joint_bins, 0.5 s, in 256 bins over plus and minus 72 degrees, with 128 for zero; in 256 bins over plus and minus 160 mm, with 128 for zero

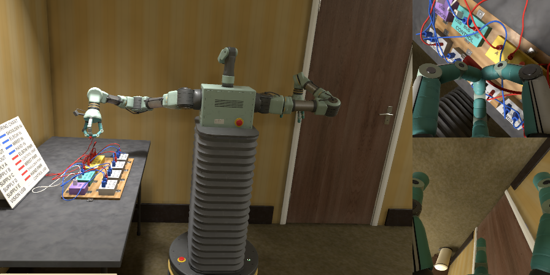R joints 97 101 -68 129 -133 148 151, 232 -473 308, 0 0 -100, 100 0 0, 142, tips 0 -82 147, 71 41 147, -71 41 147. L joints 69 44 89 91 -65 -103 138, -11 708 200, -52 -1 -86, 42 87 -26, 2, tips 0 9 133, 8 -4 129, -7 -7 134. Torso joints 348. Base. Camera -1732 294 719, 96 -11 -27, -9 -99 7

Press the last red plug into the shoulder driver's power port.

128 128 128 128 128 128 128 255 128 128 128 128 128 128 128 128 128 141 143 132 139 137 110 80 0 128 127 127 126 129 127 130 129 127 128 128 128 128
